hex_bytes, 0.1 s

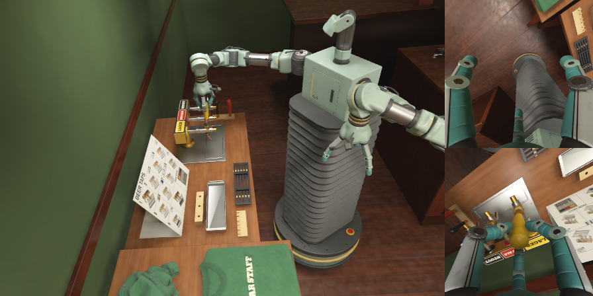R -159 874 1358, 0 100 0, -85 0 -53, 25, tips 0 -21 146, 18 10 147, -18 10 147. L 371 753 796, 0 100 0, -100 0 4, 142, tips 0 82 147, 71 -41 147, -71 -41 147. Base. Camera 1204, -5 65 76, 100 8 0

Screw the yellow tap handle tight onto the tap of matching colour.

800800800800800800CB38007ED8028148108037ED80B803800800800800800800000800800800800800800800800800800800800
